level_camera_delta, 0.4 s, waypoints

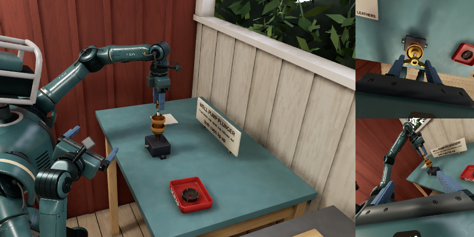R -202 475 761, 21 7 98, 90 38 -22, 110. L -47 533 1149, 0 100 0, 38 0 -92, 52. Base. Camera 748, 2 46 89, 100 -5 0

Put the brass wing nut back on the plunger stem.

R500500500 L500524500500500500490 B500500500
